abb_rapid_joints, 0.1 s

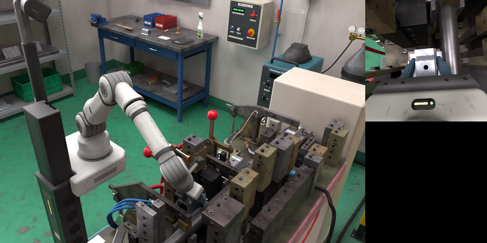R joints 99 40 80 -148 -70 -115, 72 -615 1111, 50 1 -86, 3 -100 0, 54. Torso joints 602. Base. Camera -597 -1150 1933, 64 58 -51, 68 -74 2
MoveAbsJ [99.2,39.9,79.8,-148.2,-69.7,-114.7], vmax, fine, tool0;
g_MoveTo 54.4;
Set_torso [602.0];
Set_base [0.0,0.0,0.0];

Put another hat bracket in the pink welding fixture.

MoveAbsJ [99.2,40.0,79.7,-148.2,-69.7,-114.6], vmax, fine, tool0;
g_MoveTo 68.4;
